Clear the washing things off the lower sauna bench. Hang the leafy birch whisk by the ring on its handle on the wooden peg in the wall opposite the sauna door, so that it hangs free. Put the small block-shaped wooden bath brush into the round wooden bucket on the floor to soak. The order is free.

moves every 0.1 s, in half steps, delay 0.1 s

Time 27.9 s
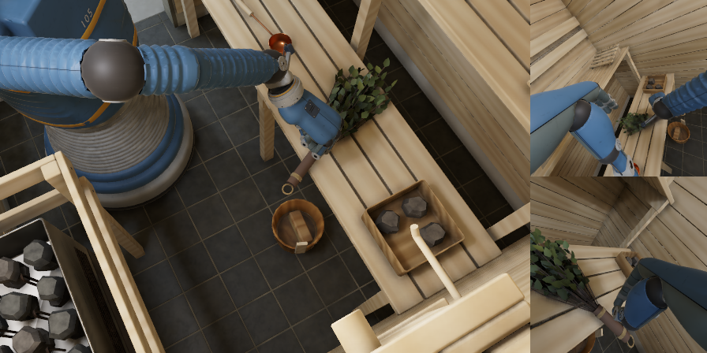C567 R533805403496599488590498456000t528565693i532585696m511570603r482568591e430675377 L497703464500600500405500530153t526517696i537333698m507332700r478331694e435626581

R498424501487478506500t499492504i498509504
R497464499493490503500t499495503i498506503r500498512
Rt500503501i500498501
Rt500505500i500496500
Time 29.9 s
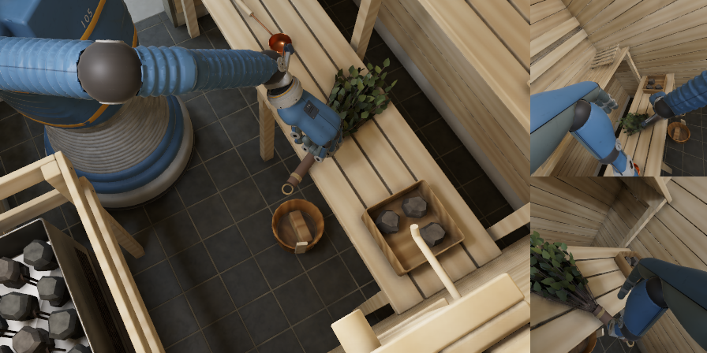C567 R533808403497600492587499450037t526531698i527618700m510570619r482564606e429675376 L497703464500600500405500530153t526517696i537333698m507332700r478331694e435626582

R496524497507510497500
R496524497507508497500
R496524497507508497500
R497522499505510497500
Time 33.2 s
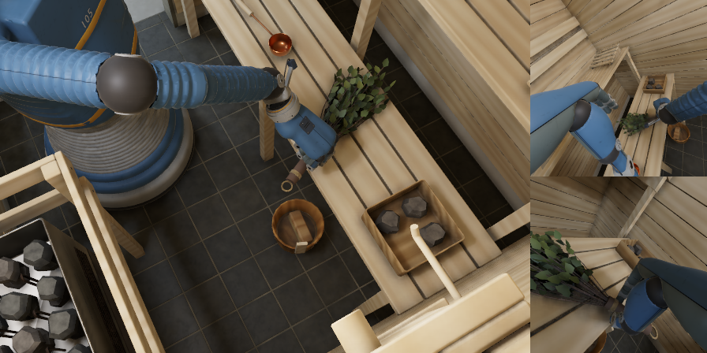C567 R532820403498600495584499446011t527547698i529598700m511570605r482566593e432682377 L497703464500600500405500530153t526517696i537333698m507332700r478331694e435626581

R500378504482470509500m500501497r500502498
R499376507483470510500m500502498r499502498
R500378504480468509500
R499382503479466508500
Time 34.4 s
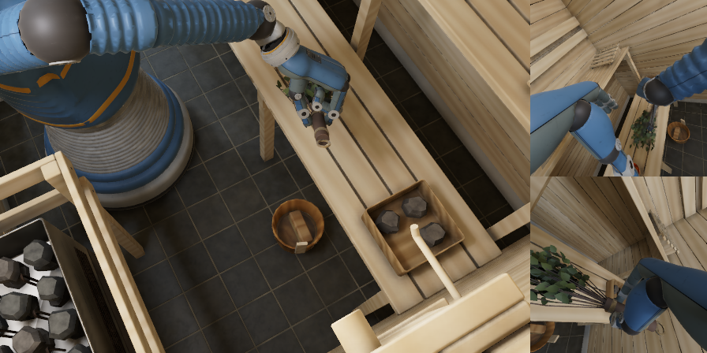C567 R532764402505589455600497505012t527547698i529598700m511572602r481569590e416649378 L497703464500600500405500530153t526517696i537333698m507332700r478331694e436626581

R495410480473472499500
R494406469468478498500
R493408457465484497500
R494410445464490495500
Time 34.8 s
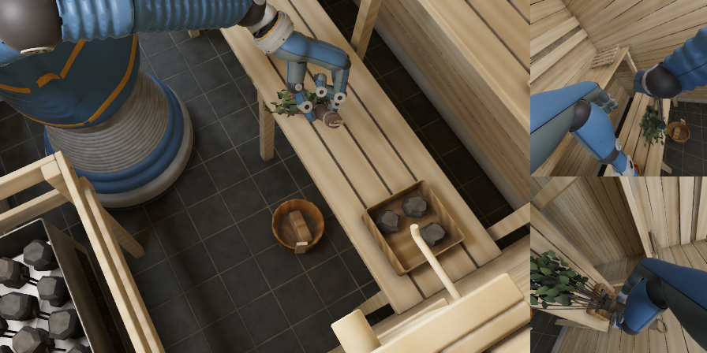C567 R532748397515579441597499523012t526547698i529598700m511572602r481569590e408641378 L497703464500600500405500530153t526517696i537333698m507332700r478331694e436626581

R495414434463494493500
R495416429462496489500
R495418420462496489500
R494420417464494489500
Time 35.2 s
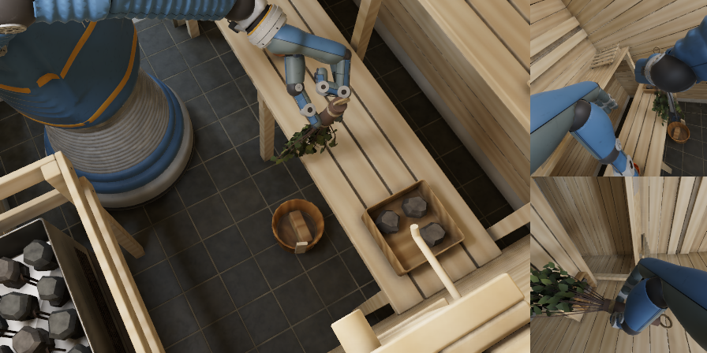C567 R532729382524559423596499529012t526547698i529597700m511572602r481569590e400631382 L497703464500600500405500530153t526517696i537333698m507332700r478331694e436626581

R491424407466492490500e470484479
R487428402471490490500e463488460
R485430394476488491500e456492441
R485434390479484492500e449496431
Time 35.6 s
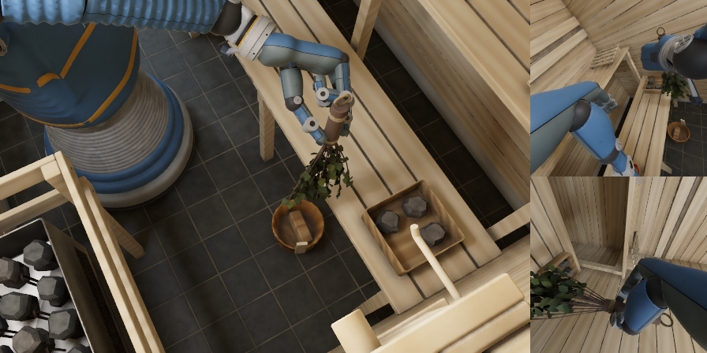C567 R532715364533541415593498536012t526547698i529597700m511572602r481569590e391627375 L497703464500600500405500530153t526517696i537333698m507332700r478331694e436626581

R483436384479482492500e443504418
R483440384480482492500e440512411
R483440384480482492500t504525493i504475492e437520406
R485438385482482491500e438526408
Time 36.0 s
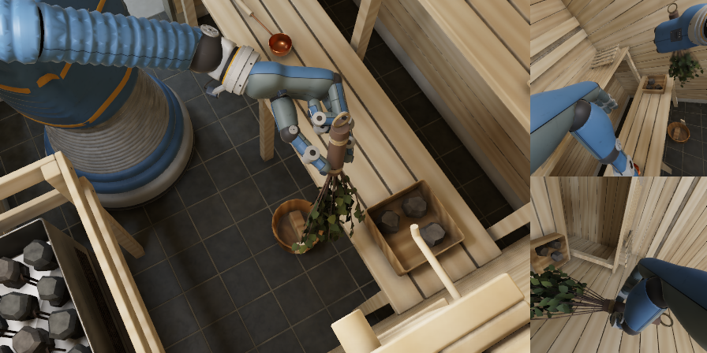C567 R530703343546528416588499547012t526547698i529597700m511572602r481569590e378628358 L497703464500600500405500530153t526517696i537333698m507332700r478331694e436627582

R489438392483484493500e445530418
R496440402486486493500e457530432
R507440412491492495500e476524454
R515440424494496496500e492518473
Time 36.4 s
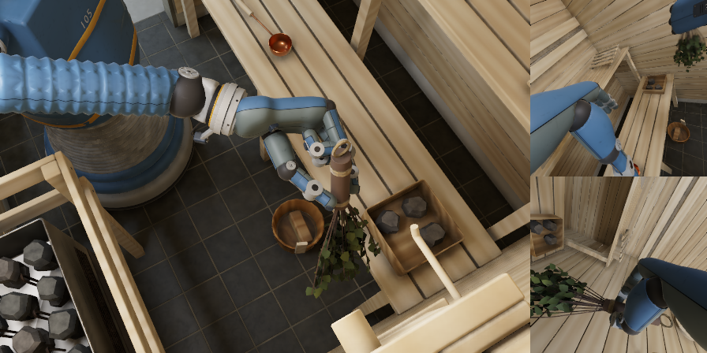C567 R530692324555519419583500556012t527547698i529597700m511572602r481569590e367632345 L496703464500600500405500530153t526517696i537333698m507332700r478331694e436627582

R518446440496498497500
R515456457
R509472476
hold
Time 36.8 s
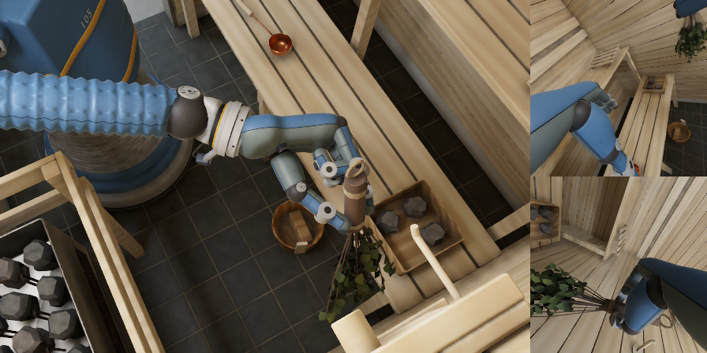C567 R533685314556518419582500557012t527547698i529597700m511572602r481569590e366633343 L497703464500600500405500530153t526517696i537333698m507332700r478331694e436627582

hold
hold
hold
hold
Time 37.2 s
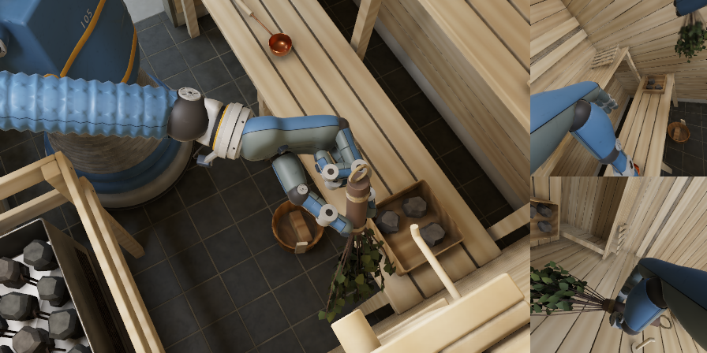C567 R534684313556518419582500557012t527547698i529597700m511572602r481569590e366633343 L497703464500600500405500530153t526517696i537333698m507332700r478331694e436627581

R500494509
hold
R500494509
hold
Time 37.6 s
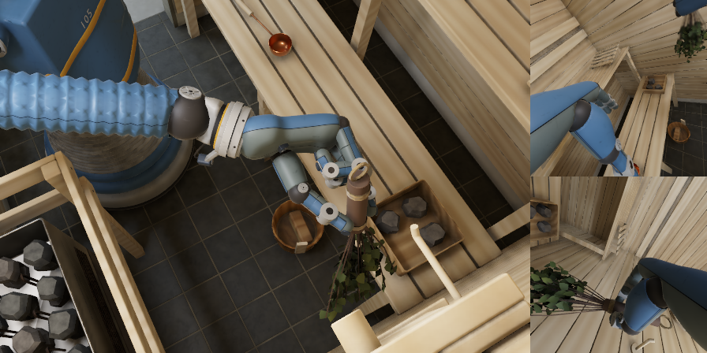C567 R534684314556518419582500557012t527547698i529597700m511572602r481569590e366633344 L497703464500600500405500530153t526517696i537333698m507332700r478331694e436627581

hold
hold
R504486494504500503500
R509480482509500505500
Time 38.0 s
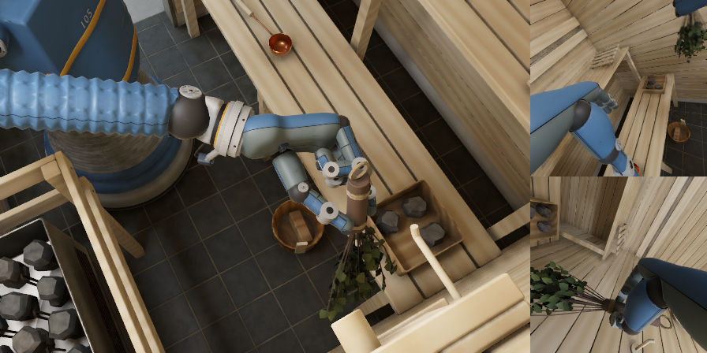C567 R534684314556518419582500557012t527547698i529597700m511572602r481569590e366632344 L497703464500600500405500530153t526517696i537333698m507332700r478331694e436627581

R517468470512500507500
R519468465518500509500
R522462463518500509500
R520462464520500508500
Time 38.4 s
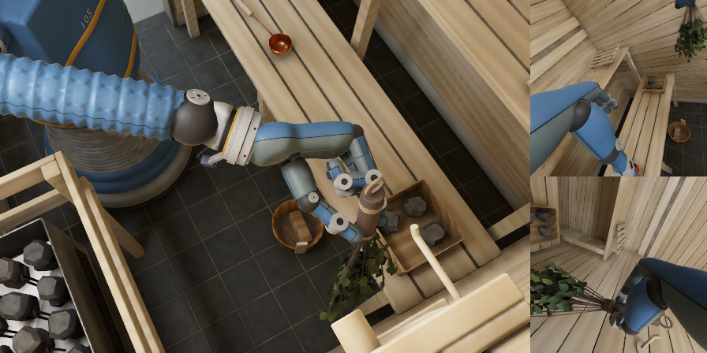C567 R538681307555530422582499557012t527547698i529597700m511572602r481569590e371627354 L497703464500600501405500530153t526517696i537333698m507332700r478331694e436626581

R519462465517502507500
R518468467513502505500
R516478473
R513490476502502499500
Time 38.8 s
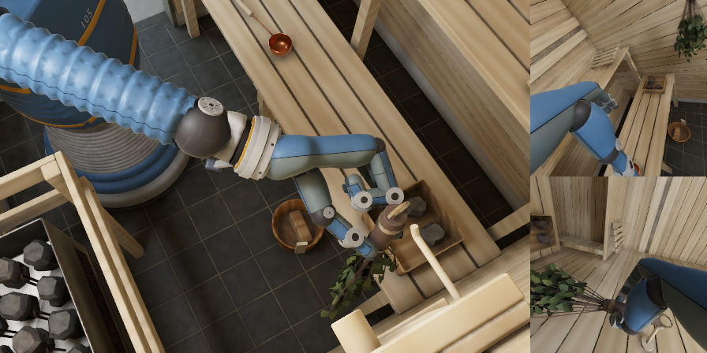C567 R541676302553540426582497557012t527547698i529597700m511572602r481569590e378623366 L497703464500600501404500530153t526517696i537333698m507332700r478331694e436626581

R509504478
R509508478497502499500
R508510479
R510508480
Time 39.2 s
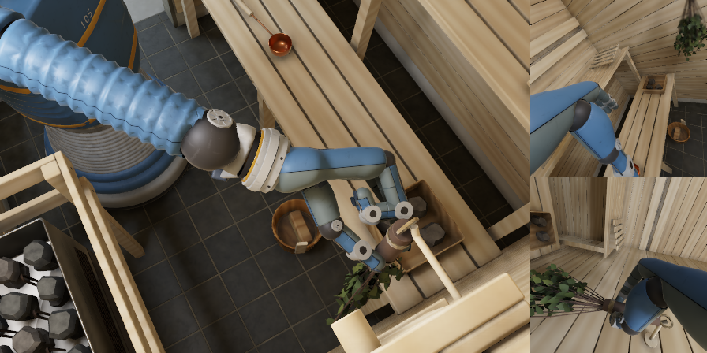C567 R544678297553541425582497557012t527547698i529597700m511572602r481569590e383626367 L497703464500600500405500530153t526517696i537333698m507332700r478331694e435626581

R511504477
R511502477
R509502478
R509506476
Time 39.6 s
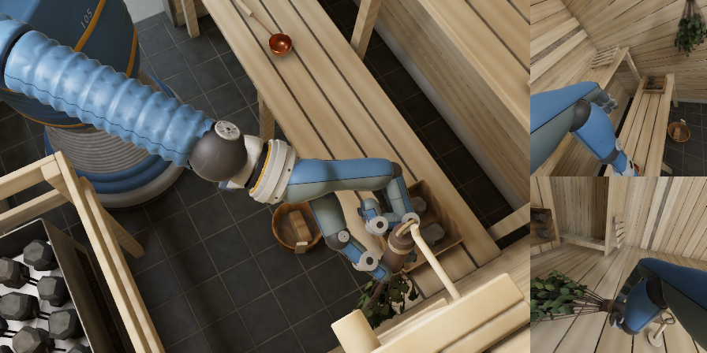C567 R546679294553540425582498557011t528547698i529596700m511572602r481569590e385628365 L496703464500600500405500530153t526517696i537333698m507332700r478331694e435626581

hold
hold
R499506479 L499498498
hold
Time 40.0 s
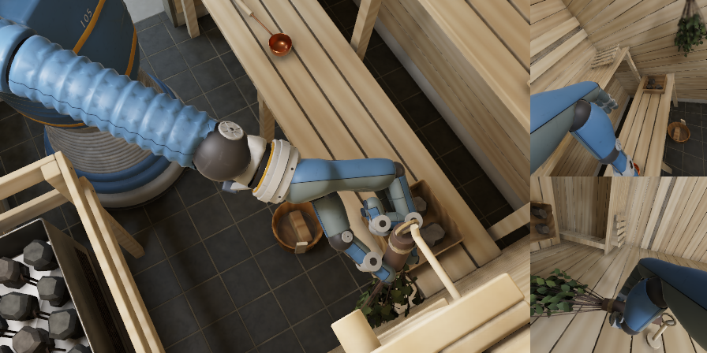C567 R547679293553537424582499557010t528547698i529594699m511572602r481569588e386630363 L497703464500600500405500530153t526517696i537333698m507332700r478331694e436627581

hold
R493504490512500503500
R488502499515500504500
R485502510518500505500e533494546
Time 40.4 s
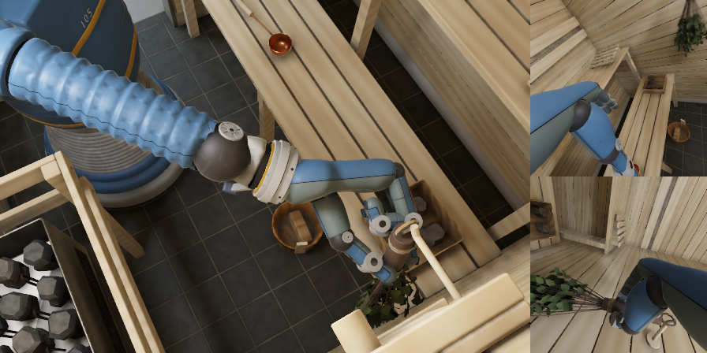C567 R547679293553537423582499557009t527547698i530593699m511572602r481569588e385630362 L497703464500600500405500530153t526517696i537333698m507332700r478331694e436627581

R484500517518500505500e531492552
R483492526516500506500t501525493i504478492e529492552 L496496502
R482486528514500507500
R483488530512500507500i502489496 L497496504
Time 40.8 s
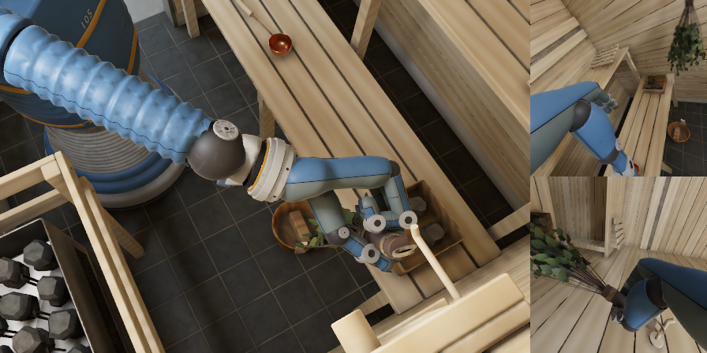C567 R544679297552544427582496557000t529561695i532582696m511572601r481569590e385626369 L497703464500600501405500530153t526517696i537333698m507332700r478331694e436626581

R485488525512502507500i502488496
R488486521512502506500t500514496i502487495
R488486521512502506500t500515495i502486495
R488488521510502506500t500516495m500499501
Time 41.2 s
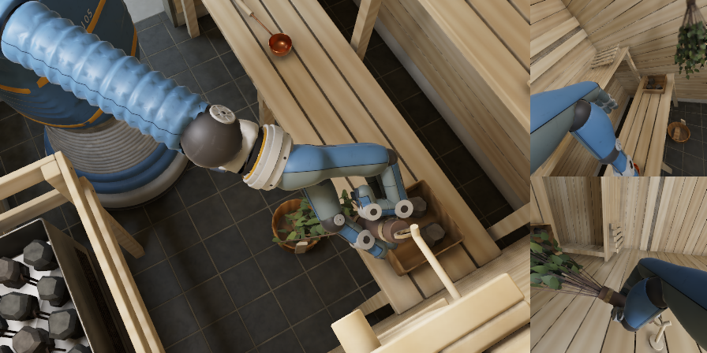C567 R542678301551551430582495556000t529561695i531582697m511573601r481569590e387624376 L497703464500600500404500530153t526517696i537333698m507332700r478331694e436626581

R489488519510502506500t500516495
R491490513t501517495i503485494
L497498504
hold
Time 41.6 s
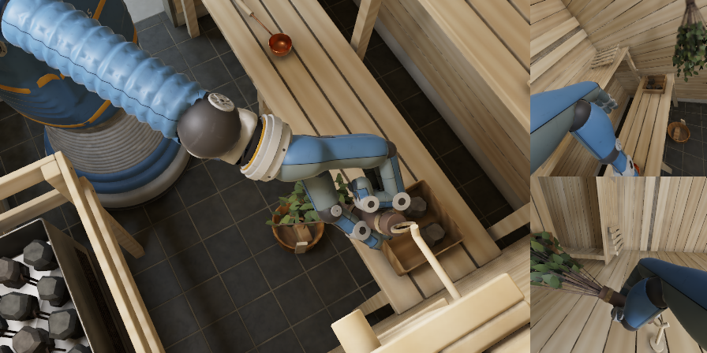C567 R541677304549555432583495556000t529560696i532582697m511572601r481569590e388623380 L497703464500600500405500530153t526517696i537333698m507332700r478331694e436626581

hold
Rt501518494
L499496503
R497496504503500501500
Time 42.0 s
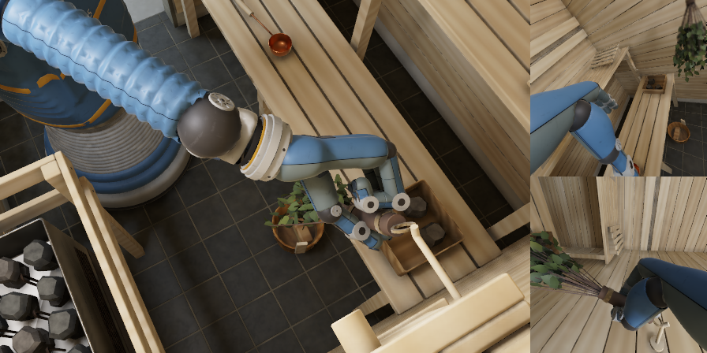C567 R541677303549555432583495556000t529561696i532582697m511572601r481569590e388623381 L497703464500600500405500530153t526517696i537333698m507332700r478331694e436626581

R494494507
R488492517
R483484524
R481476525501500502500
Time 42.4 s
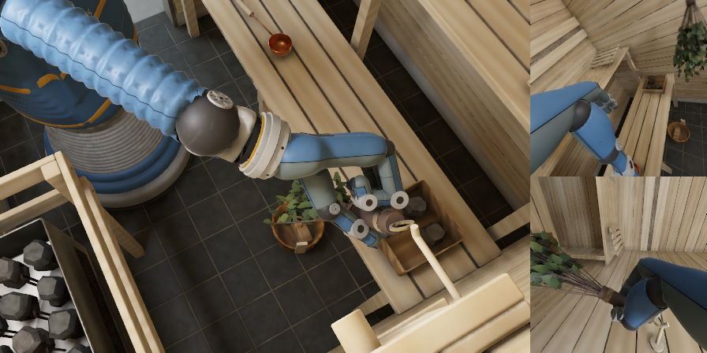C567 R540677305549555432583495556000t529561696i532582697m511572601r481569590e388623381 L497703464500600500405500530153t526517696i537333698m507332700r478331694e436627581

R485468516
R492464506
R498466496
R502468490
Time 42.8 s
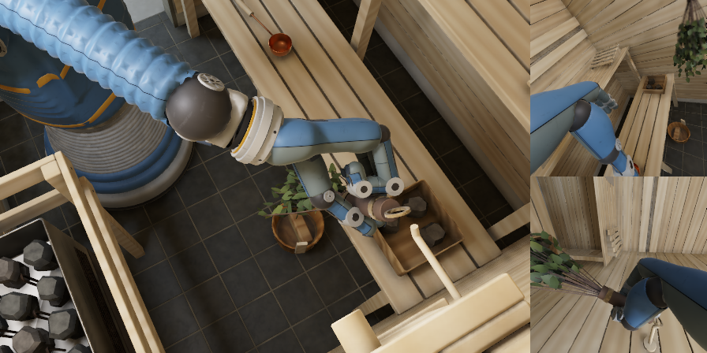C567 R538671307549555432583495556000t529561696i532582697m511572601r481569590e386621385 L497703464500600500405500530153t526517696i537333698m507332700r478331694e436627581

R501476493
R499484498
hold
hold
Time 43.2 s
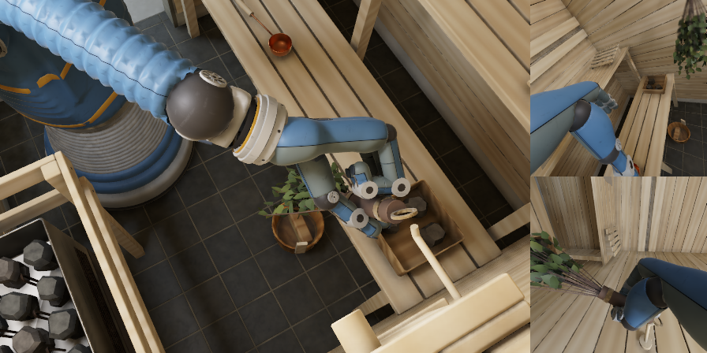C567 R539669306548556432583495556000t529561696i532582697m511572601r481569590e387621385 L497703464500600500405500530153t526517696i537333698m507332700r478331694e436627581

hold
hold
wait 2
R496494500
R495494498
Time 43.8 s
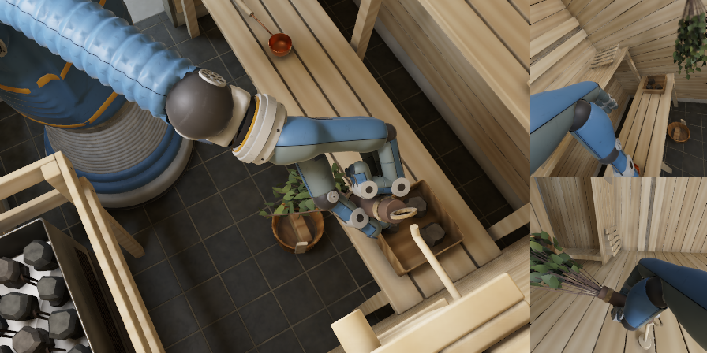C567 R539669306548555432583495556000t529561696i532582697m511572601r481569590e387621385 L497703464500600500405500530153t526517696i537333698m507332700r478331694e436627581

hold
Rt502518494
hold
hold
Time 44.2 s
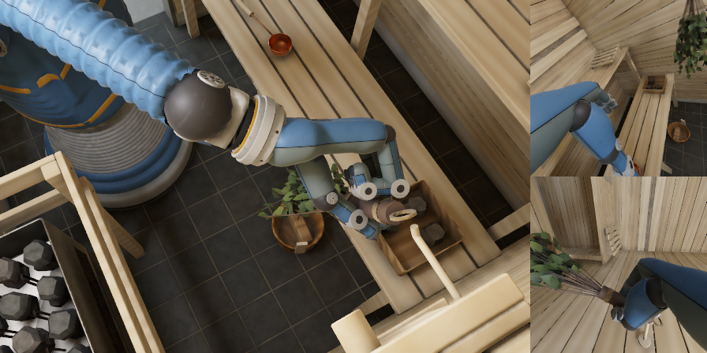C567 R538668305549555432583495556000t529561696i532582697m511572601r481569590e387621385 L497703464500600500405500530153t526517696i537333698m507332700r478331694e436627581

R501498502t502518494
R504498498
R506500495e529520495
R506502495e528520493
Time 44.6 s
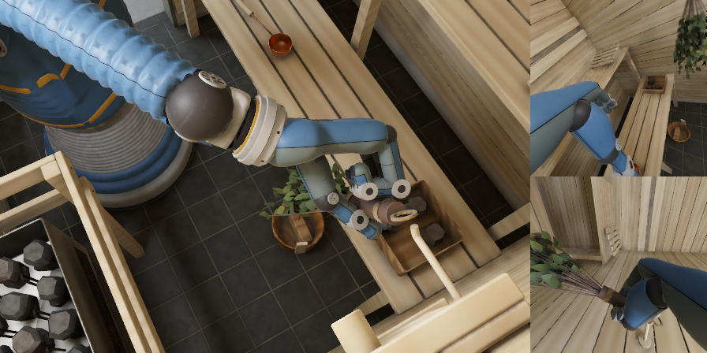C567 R539669305548555432583495556000t529561696i532582697m511572601r481569590e388622385 L497703464500600500405500530153t526517696i537333698m507332700r478331694e436626581

R505504496i502486495e527518492
R504504494e524520491
R504502494i502485494e523520489
R502502495e523520487
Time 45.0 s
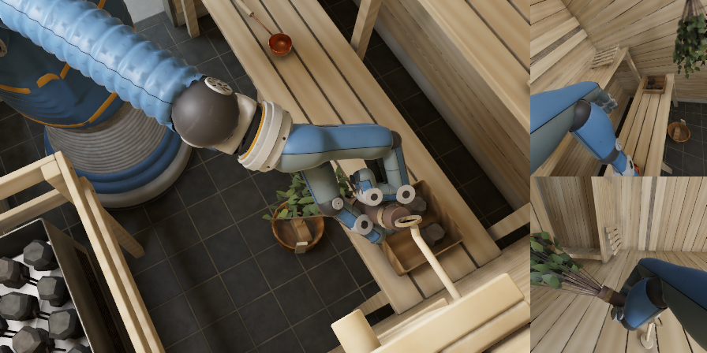C567 R541670303548555432583495556000t529561696i532582697m511572601r481569590e390623384 L497703464500600500405500530153t526517696i537333698m507332700r478331694e436626581

R502504495e521518488
R501504493t503519494e521520488
R501504493e523520487
R501506493e523520489
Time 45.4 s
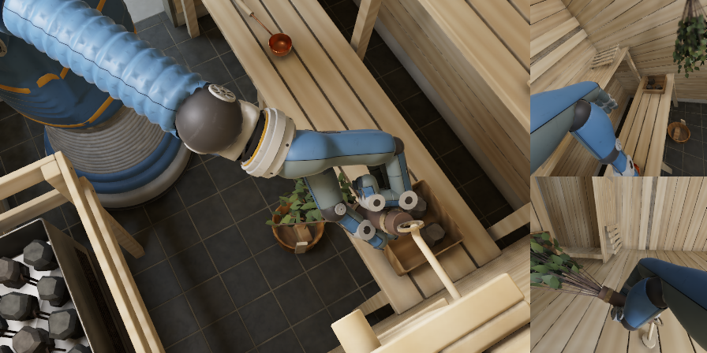C567 R542671302548555432583495556000t529561696i532582697m511572601r481569590e391625382 L497703464500600500405500530153t526517696i537333698m507332700r478331694e436626581

R501506493e523520489
R503504492e523522489
R503500492e523522487
R503498492e523522489
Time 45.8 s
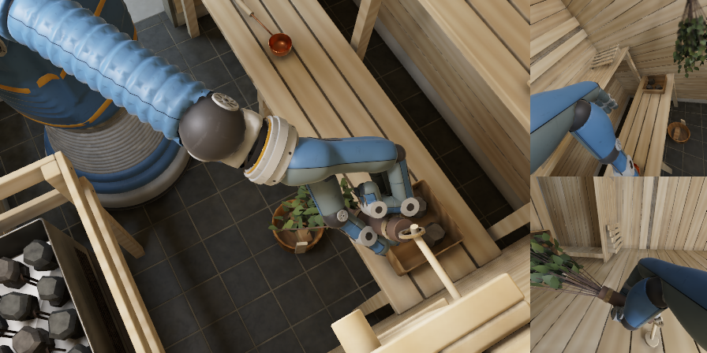C567 R542673300548555432583495556000t529561696i532582697m511572601r481569590e392625381 L497703464500600500405500530153t526517696i537333698m507332700r478331694e436626582

R503498492e523522489
R503498492e525524488
R502498495e524522491
R499496498e522518494
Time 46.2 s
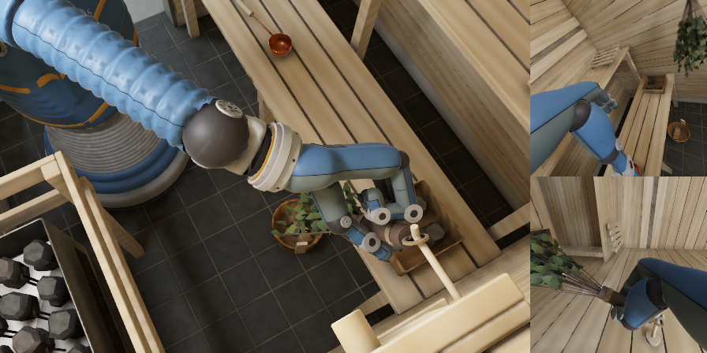C567 R544673298548556432583495556000t529561696i532582697m511572601r481569590e393627379 L497703464500600500405500530153t526517696i537333698m507332700r478331694e436626582

Re518516496
hold
hold
hold
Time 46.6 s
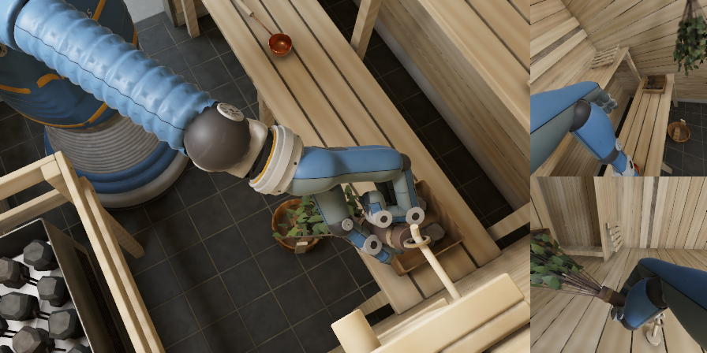C567 R544674297548555432583495556000t529561696i532582697m511572601r481569590e393627379 L497703464500600500405500530153t526517696i537333698m507332700r478331694e436626582

hold
R498496501499500498500
R501498497496500497500
R503500492494500496500
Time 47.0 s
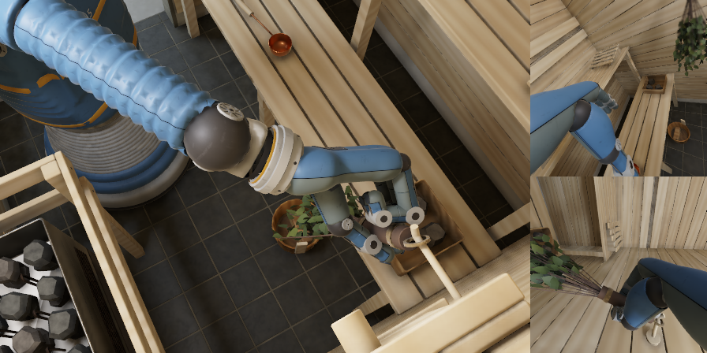C567 R544674297549555432583495556000t529561696i532582697m511572601r481569590e393627378 L497703464500600500405500530153t526517696i537333698m507332700r478331694e436626581

R505500487488500494500
R506502484485500492500
R508504480481498489500
R509506478479498488500
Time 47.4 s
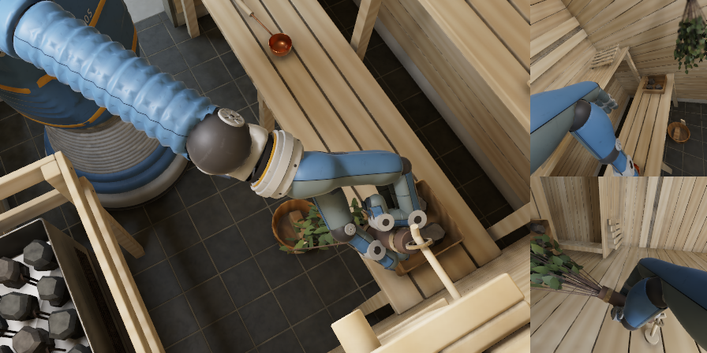C567 R546674294551547427583496556000t529561696i532583697m511572601r481569590e390628373 L497703464500600500405500530153t526517696i537333698m507332700r478331694e436626582

R510508475477498489500
R510508475477498489500
R509506478479498488500
R508506479481498489500
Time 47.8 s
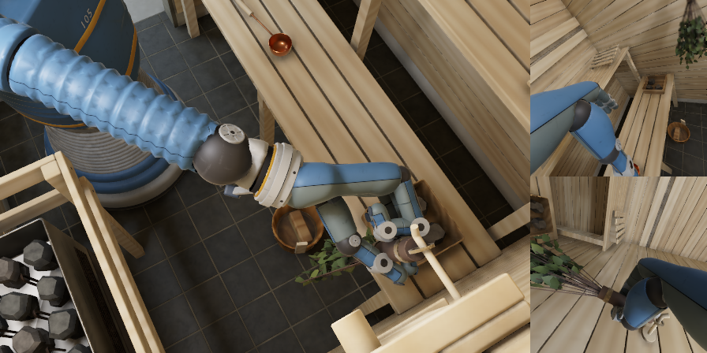C567 R549675289553531421583499556000t529561696i532582697m511572601r481569590e385633357 L497703464500600500405500530153t526517696i537333698m507332700r478331694e436626582

R507504481485498492500
R504504485490496494500
R502502490495496494500
hold
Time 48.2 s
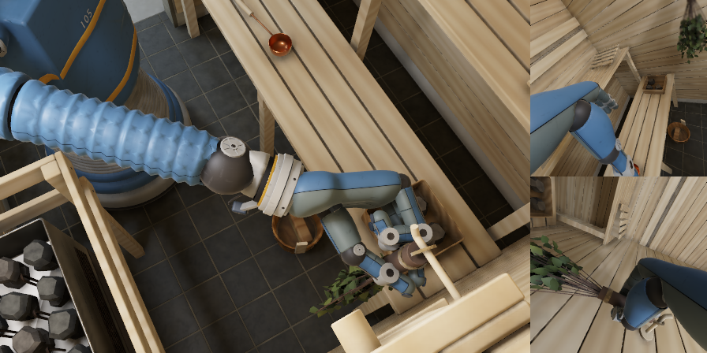C567 R550675286554521419583500556000t529561696i531582697m511572601r481569590e382638347 L497703464500600500405500530153t526517696i537333698m507332700r478331694e436626582

hold
hold
hold
R497496504500500500500
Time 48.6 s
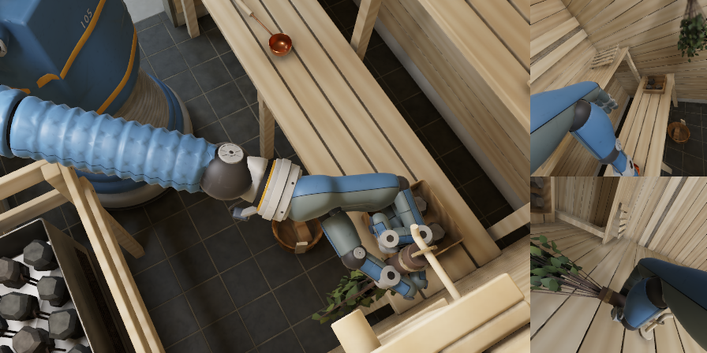C567 R551675285556519419583499556000t529561696i532582697m511573601r481569590e381641343 L497703464500600500405500530153t526517696i537333698m507332700r478331694e436626581

hold
hold
hold
R497494504
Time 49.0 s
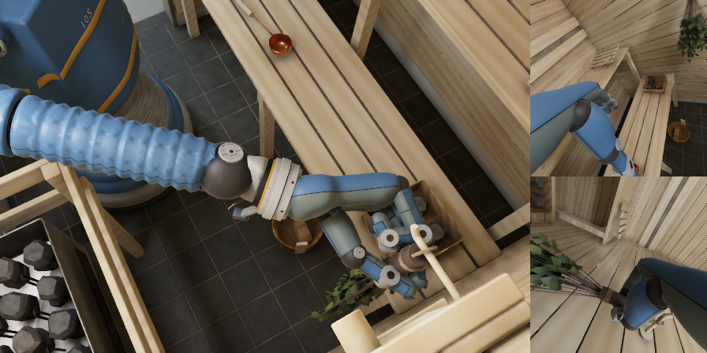C567 R550675285555518419583500556000t529561696i532582697m511572601r481569590e381641343 L497703464500600500405500530153t526517696i537333698m507332700r478331694e436626581

hold
hold
hold
R497496504t503518494i503485494
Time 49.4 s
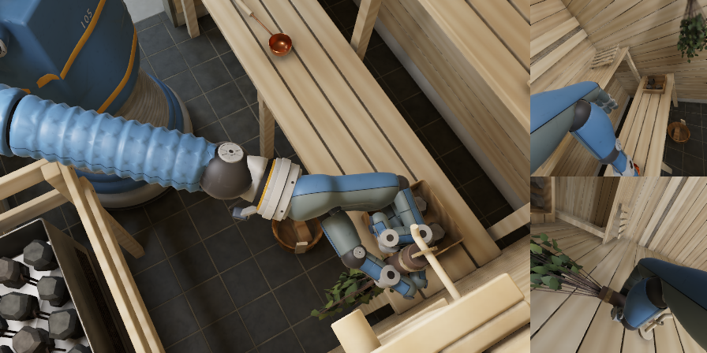C567 R550675285555519419583500556000t529561696i532582697m511572601r481569590e381641343 L497703464500600500405500530153t526517696i537333698m507332700r478331694e436626582

R497496504500500500500t502508497i501493498
Rt500499500i500501500
Rt499497500i499502500
Rt500497500i500503500
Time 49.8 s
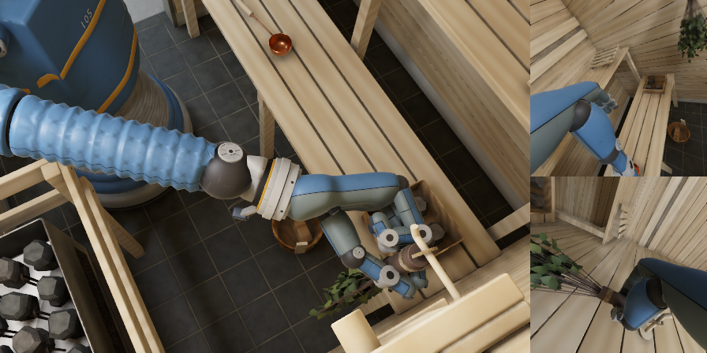C567 R550675285555519419583500556000t529559696i532584698m511572601r481569590e381641344 L497703464500600500405500530153t526517696i537333698m507332700r478331694e436626582

Rt500497500i499504500
Rt500491501i498513501m500500503r500498504
Rt499482501i497520501m500496507r501497509
Rt498475502i496529502m500498511r501496510
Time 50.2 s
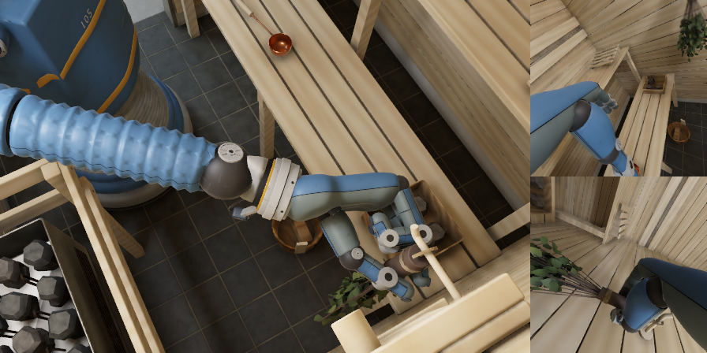C567 R550675285555519419583500556005t529552697i530594698m511572603r481567592e381641344 L497703464500600500405500530153t526517696i537333698m507332700r478331694e436626582

Rt498477501i497524501m500500506r500499509
Ri498517501m500500504r500499507
Rt500494500m500500508r500500505
Rm500500508
